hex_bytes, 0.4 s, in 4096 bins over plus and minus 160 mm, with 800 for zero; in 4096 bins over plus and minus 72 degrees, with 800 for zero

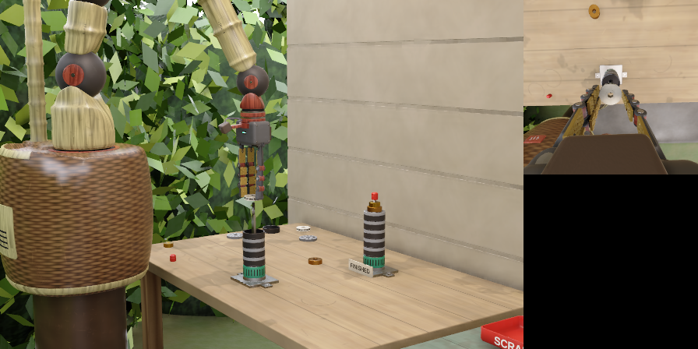R -26 339 1938, -1 100 0, 54 0 -84, 45. Base. Camera 581, 0 15 99, 100 1 0

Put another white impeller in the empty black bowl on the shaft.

7FF807971800800800ADB800800800
